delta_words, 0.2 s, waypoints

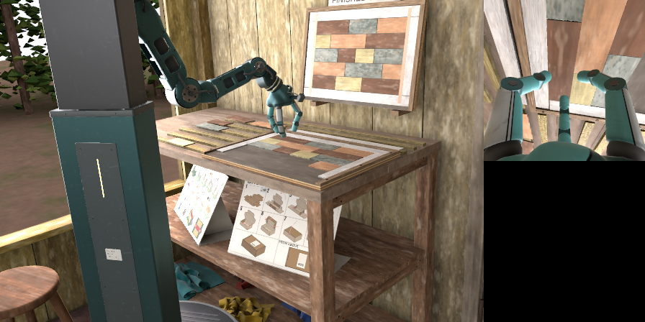R 118 401 1637, 10 99 7, -96 11 -26, 49, tips 0 -33 153, 28 16 152, -29 17 152. Base. Camera 452, -2 29 96, 100 8 0

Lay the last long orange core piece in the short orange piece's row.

R left 15 away 54 ccw 6 open 1i500500500m499500500 B500500501
